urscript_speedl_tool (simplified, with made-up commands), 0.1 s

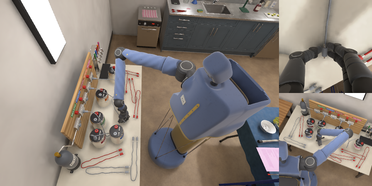R -82 1438 634, 0 100 -1, 74 1 67, 14, tips 0 -22 177, 15 12 178, -15 18 178. Base. Camera 1460, 5 82 57, 100 -6 0

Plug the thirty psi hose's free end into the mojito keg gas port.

speedl(in_tool([0.001, 0.001, -0.015, 0.00, 0.00, 0.00]), a=5)
rq_move(255)
set_thumb([0.000, 0.098, -0.044])
set_index([0.000, -0.065, -0.029])
set_middle([0.000, -0.072, -0.030])
set_base([0.000, 0.000, 0.00])
